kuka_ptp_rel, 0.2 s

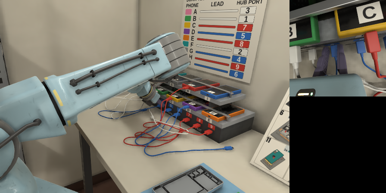R joints 34 75 60 89 77 -77 129, 753 -90 860, 60 -43 -67, -58 -82 0, 20. Torso joints 530. Base. Camera -95 -330 1213, 88 33 -34, 37 -93 3

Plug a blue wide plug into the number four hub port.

GRIP(24.9)
